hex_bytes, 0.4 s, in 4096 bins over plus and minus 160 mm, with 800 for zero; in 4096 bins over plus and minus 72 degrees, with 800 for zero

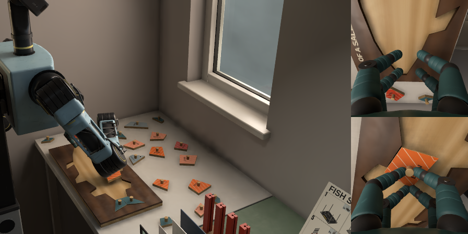R -246 993 1508, 0 100 0, -52 0 -85, 7, tips 19 -11 130, 19 12 131, -19 5 130, -19 -6 130. L -405 968 1681, 0 100 0, -84 0 -55, 23, tips 19 20 131, 19 -20 131, -19 -20 131, -19 19 131. Base. Camera 1872, 1 44 90, 100 -3 0

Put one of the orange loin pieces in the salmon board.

7FF7FD7FA7FC7FF7E8FED800800800800800800800800800800800800800800800800800800CA2800800800800800800800800800800800800800800800
